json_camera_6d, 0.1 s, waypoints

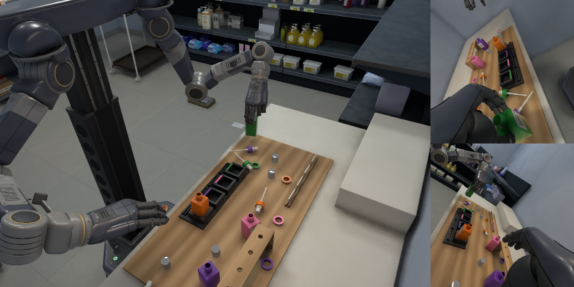R -169 191 691, 32 59 74, 73 -65 20, 96, tips 15 -12 123, 21 106 124, 4 106 125, -13 107 122, -28 104 102. L 137 -97 1177, 6 77 63, 28 -62 73, 35, tips 15 -21 124, 23 -71 125, 6 -71 125, -10 -40 60, -21 -39 54. Base. Camera 803, -5 -78 -63
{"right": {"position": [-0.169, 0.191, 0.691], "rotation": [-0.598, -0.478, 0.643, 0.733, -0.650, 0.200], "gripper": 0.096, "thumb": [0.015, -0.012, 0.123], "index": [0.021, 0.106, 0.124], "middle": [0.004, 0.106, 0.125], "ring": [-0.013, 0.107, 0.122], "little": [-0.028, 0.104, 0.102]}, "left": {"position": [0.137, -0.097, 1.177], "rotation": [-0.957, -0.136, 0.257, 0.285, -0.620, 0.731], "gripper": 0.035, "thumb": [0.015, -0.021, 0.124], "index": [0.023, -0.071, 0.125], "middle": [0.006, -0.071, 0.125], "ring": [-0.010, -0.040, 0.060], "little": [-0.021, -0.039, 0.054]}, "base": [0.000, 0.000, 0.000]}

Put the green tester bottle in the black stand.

{"right": {"position": [-0.169, 0.191, 0.690], "rotation": [-0.599, -0.477, 0.643, 0.730, -0.655, 0.194], "gripper": 0.096, "thumb": [0.015, -0.012, 0.123], "index": [0.021, 0.106, 0.124], "middle": [0.004, 0.106, 0.125], "ring": [-0.013, 0.107, 0.122], "little": [-0.028, 0.104, 0.102]}, "left": {"position": [0.097, -0.046, 1.102], "rotation": [-0.933, -0.183, 0.308, 0.355, -0.601, 0.716], "gripper": 0.020, "thumb": [0.017, -0.037, 0.120], "index": [0.023, -0.063, 0.123], "middle": [0.006, -0.064, 0.123], "ring": [-0.010, -0.041, 0.057], "little": [-0.021, -0.040, 0.053]}, "base": [0.000, 0.000, 0.000]}
